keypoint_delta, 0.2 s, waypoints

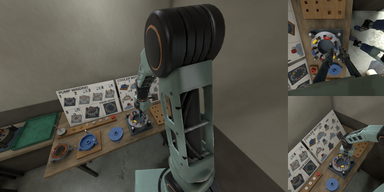R -13 571 413, -1 100 1, 61 2 -79, 24. Base. Camera 695, 0 67 74, 100 0 0

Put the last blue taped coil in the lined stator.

R501451493495498510495502510 B500500500
